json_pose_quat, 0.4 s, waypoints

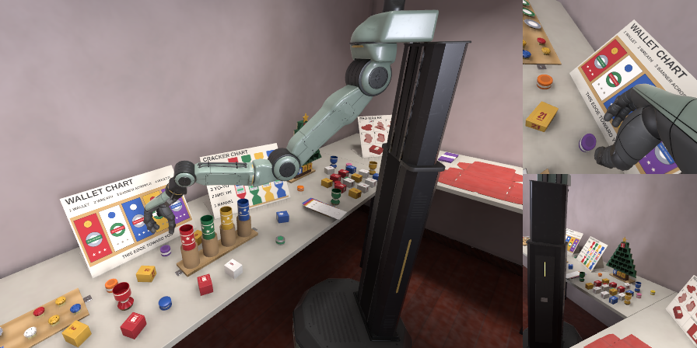R 815 134 120, -2 0 -100, 96 -26 -1, 50, tips 20 21 149, 31 90 151, 8 91 150, -14 48 79. Base. Camera 420 973 727, 2 -91 -42, -100 -1 -2
{"arm": {"position": [0.815, 0.134, 0.120], "rotation": [0.003, -0.795, -0.607, 0.008], "gripper": 0.050, "thumb": [0.020, 0.021, 0.149], "index": [0.031, 0.090, 0.151], "middle": [0.008, 0.091, 0.150], "ring": [-0.014, 0.048, 0.079]}, "base": [0.000, 0.000, 0.000]}

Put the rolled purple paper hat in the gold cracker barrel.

{"arm": {"position": [0.822, 0.134, 0.023], "rotation": [0.000, -0.795, -0.606, 0.001], "gripper": 0.051}}
